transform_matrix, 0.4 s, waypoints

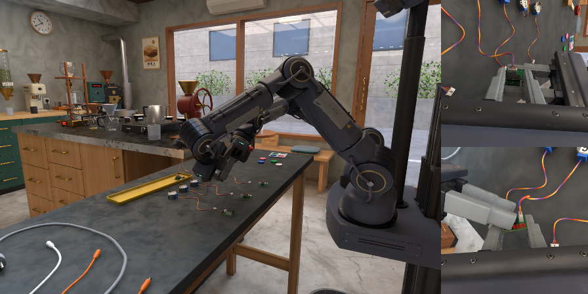R 479 291 79, 20 63 -75, 54 -71 -45, 31. L 491 304 96, 11 -77 -63, -20 -64 74, 27. Camera 148 1040 349, 40 -89 -21, -91 -41 0
right matrix: 0.815 0.544 0.200 0.479 0.318 -0.708 0.631 0.291 0.484 -0.451 -0.750 0.079; gripper: 0.031
left matrix: 0.973 -0.200 0.115 0.491 -0.041 -0.641 -0.766 0.304 0.227 0.741 -0.632 0.096; gripper: 0.027

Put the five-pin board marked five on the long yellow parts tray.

right matrix: 0.815 0.544 0.200 0.479 0.317 -0.708 0.631 0.291 0.485 -0.451 -0.749 0.080; gripper: 0.021
left matrix: 0.973 -0.200 0.115 0.491 -0.041 -0.641 -0.766 0.302 0.227 0.741 -0.632 0.095; gripper: 0.015
